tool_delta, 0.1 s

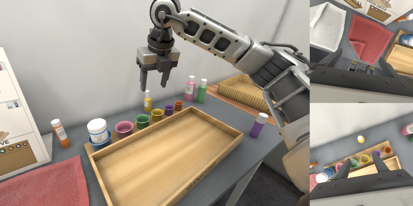R -4 182 420, -14 96 24, 90 1 45, 63. L -287 125 74, 0 100 0, 77 0 64, 110. Base. Head -31 31. Camera 325, 0 51 86, 100 0 0

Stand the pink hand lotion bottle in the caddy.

R514550503498499506500
